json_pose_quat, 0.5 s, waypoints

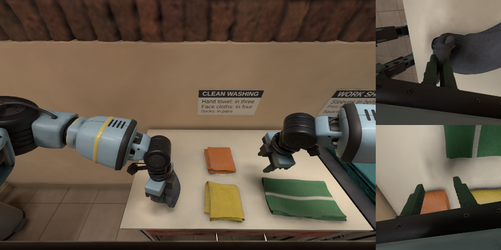R 430 -286 939, 17 0 -99, -99 0 -17, 55. L 327 91 882, -21 5 -98, 94 -27 -21, 8. Base. Head 0 44. Camera 138 0 1411, 72 0 -69, 0 -100 0
{"right": {"position": [0.430, -0.286, 0.939], "rotation": [0.060, -0.704, 0.705, -0.061], "gripper": 0.055}, "left": {"position": [0.327, 0.091, 0.882], "rotation": [0.083, -0.793, -0.599, 0.069], "gripper": 0.008}, "base": [0.000, 0.000, 0.000], "head": [-0.001, 0.767]}

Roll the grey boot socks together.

{"right": {"position": [0.430, -0.286, 0.938]}, "left": {"position": [0.398, 0.088, 0.881], "rotation": [0.199, -0.637, -0.708, 0.231], "gripper": 0.005}}
